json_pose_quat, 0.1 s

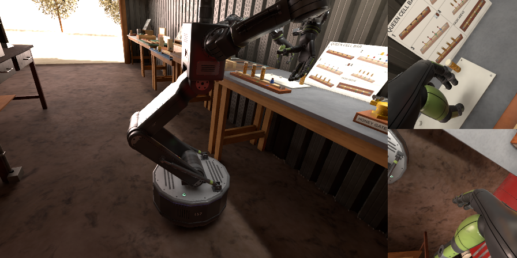R 289 -307 1011, -87 -17 -47, 50 -30 -81, 96, tips 15 -12 123, 21 106 124, 4 106 125, -13 107 122, -28 104 102. L 560 112 965, 3 1 -100, -98 21 -3, 36, tips 15 -21 125, 24 -72 125, 6 -72 125, -10 -40 66, -21 -39 60. Base. Camera -233 -1052 1132, 19 87 -45, 98 -19 5
{"right": {"position": [0.289, -0.307, 1.011], "rotation": [0.241, -0.667, -0.539, 0.454], "gripper": 0.096, "thumb": [0.015, -0.012, 0.123], "index": [0.021, 0.106, 0.124], "middle": [0.004, 0.106, 0.125], "ring": [-0.013, 0.107, 0.122], "little": [-0.028, 0.104, 0.102]}, "left": {"position": [0.560, 0.112, 0.965], "rotation": [0.016, -0.630, 0.777, -0.004], "gripper": 0.036, "thumb": [0.015, -0.021, 0.125], "index": [0.024, -0.072, 0.125], "middle": [0.006, -0.072, 0.125], "ring": [-0.010, -0.040, 0.066], "little": [-0.021, -0.039, 0.060]}, "base": [0.000, 0.000, 0.000]}

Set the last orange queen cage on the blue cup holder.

{"right": {"position": [0.288, -0.307, 1.011], "rotation": [0.241, -0.667, -0.540, 0.453]}, "left": {"position": [0.613, 0.106, 0.961], "rotation": [0.020, -0.620, 0.784, -0.015], "middle": [0.006, -0.072, 0.126], "ring": [-0.010, -0.040, 0.065]}}
